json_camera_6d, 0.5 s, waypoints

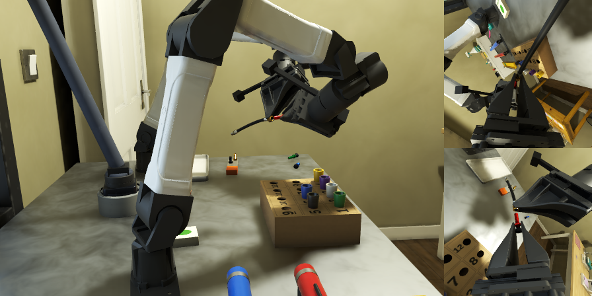R 138 -72 890, -21 28 94, 40 -85 34, 12. L 110 -74 937, -8 74 -67, 64 55 53, 11. Camera 340, -3 -97 -24
{"right": {"position": [0.138, -0.072, 0.890], "rotation": [-0.894, -0.442, -0.071, 0.395, -0.854, 0.339], "gripper": 0.012}, "left": {"position": [0.110, -0.074, 0.937], "rotation": [-0.763, 0.390, 0.515, 0.641, 0.552, 0.532], "gripper": 0.011}}

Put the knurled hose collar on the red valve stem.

{"right": {"position": [0.138, -0.071, 0.890], "rotation": [-0.894, -0.443, -0.070, 0.396, -0.853, 0.339], "gripper": 0.002}, "left": {"position": [0.113, -0.074, 0.935], "rotation": [-0.761, 0.394, 0.516, 0.644, 0.550, 0.531], "gripper": 0.008}}
